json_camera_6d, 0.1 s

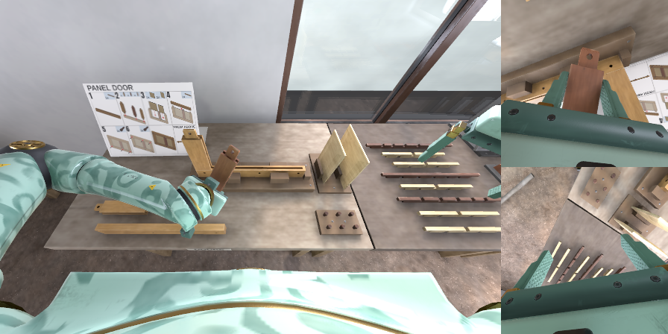R 420 11 339, 1 57 82, -71 -58 41, 110. L -118 70 523, 0 -1 100, -84 -55 -1, 50. Base. Head 0 55. Camera 612, 0 -57 -82
{"right": {"position": [0.420, 0.011, 0.339], "rotation": [-0.709, 0.583, -0.398, -0.706, -0.581, 0.406], "gripper": 0.110}, "left": {"position": [-0.118, 0.070, 0.523], "rotation": [-0.547, 0.837, 0.006, -0.837, -0.547, -0.005], "gripper": 0.050}, "base": [0.000, 0.000, 0.000], "head": [0.001, 0.961]}

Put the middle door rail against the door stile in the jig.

{"right": {"position": [0.420, 0.012, 0.339], "rotation": [-0.709, 0.582, -0.399, -0.706, -0.581, 0.405], "gripper": 0.110}, "left": {"position": [-0.071, 0.057, 0.526], "rotation": [-0.425, 0.901, 0.089, -0.905, -0.426, -0.016], "gripper": 0.040}, "base": [0.000, 0.000, 0.000], "head": [0.001, 0.961]}
